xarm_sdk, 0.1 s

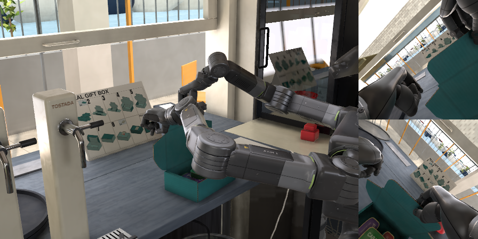R 621 -74 270, 8 -1 -100, 100 0 8, 0, tips 16 43 124, 22 55 125, 4 52 125, -13 50 121, -27 51 109. L 668 97 234, 48 -9 -87, -86 16 -49, 0, tips 21 -44 80, 18 -46 124, 6 -43 75, -10 -40 66, -22 -38 60. Base. Camera -116 1232 729, 48 -82 -31, -86 -50 -2
right.set_servo_cartesian([620.7, -74.2, 270.1, 175.4, 0.5, 89.8])
right.set_gripper_position(0)
right.move_thumb(16.0, 42.5, 124.1)
right.move_index(22.5, 55.3, 125.0)
right.move_middle(3.6, 52.4, 125.0)
right.move_ring(-12.7, 49.8, 121.3)
right.move_little(-27.3, 51.4, 109.5)
left.set_servo_cartesian([667.8, 96.8, 234.3, -150.8, 0.0, -100.9])
left.set_gripper_position(0)
left.move_thumb(20.7, -44.0, 80.2)
left.move_index(17.5, -46.2, 124.0)
left.move_middle(5.9, -43.3, 74.8)
left.move_ring(-10.2, -40.2, 66.0)
left.move_little(-22.3, -38.4, 60.0)
base.move(0.0, 0.0, 0.0)

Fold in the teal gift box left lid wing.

right.set_servo_cartesian([621.2, -74.7, 264.8, 175.8, 0.8, 89.6])
right.move_thumb(17.5, 76.6, 105.1)
right.move_index(19.3, 34.9, 115.0)
right.move_middle(4.7, 42.0, 119.5)
right.move_ring(-11.5, 43.7, 118.5)
right.move_little(-27.3, 51.6, 109.5)
left.set_servo_cartesian([673.3, 93.7, 209.8, -150.2, 0.1, -100.8])
left.move_thumb(20.9, -44.6, 80.3)
left.move_index(16.7, -47.7, 124.0)
left.move_middle(5.8, -43.3, 74.7)
left.move_ring(-10.2, -39.9, 66.4)
left.move_little(-22.1, -38.2, 60.4)
base.move(0.0, -0.1, 0.0)
